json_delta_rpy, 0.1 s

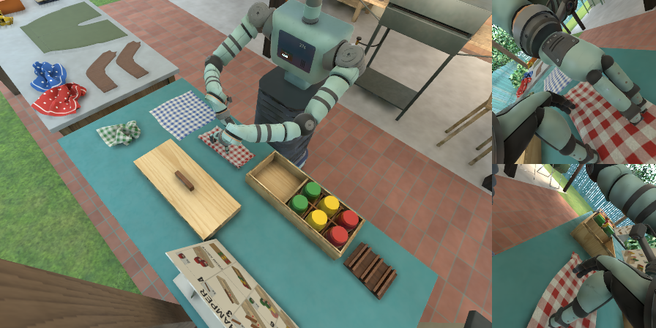R 487 -8 816, 0 -1 -100, 7 100 -1, 75, tips 12 -4 105, 18 83 105, 3 83 105. L 564 -9 816, -1 1 -100, 4 100 1, 75, tips 12 5 104, 18 -83 105, 3 -83 105. Base. Camera 999 469 1646, -45 -33 -83, -67 74 7

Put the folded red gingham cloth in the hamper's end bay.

{"right": {"position": {"x": 0.0, "y": 0.5, "z": -4.3}}, "left": {"position": {"x": -0.2, "y": -0.6, "z": -4.2}, "rotation": {"roll": 0.1, "pitch": -0.1, "yaw": -0.3}}}
